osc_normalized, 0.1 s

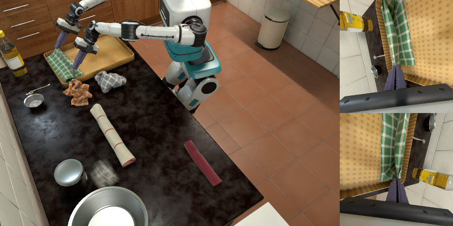R 759 -224 832, 64 23 -74, 69 25 68, 3. L 668 -3 835, 63 24 -74, -69 -25 -68, 2. Base. Camera 474 1324 1897, -17 -62 -77, -97 26 0

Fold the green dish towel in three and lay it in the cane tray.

[-0.029, -0.015, -0.041, -0.013, 0.012, 0.012, 0.99, -0.028, -0.017, -0.039, 0.002, 0.006, -0.001, 1.00, 0.000, 0.000, 0.000]
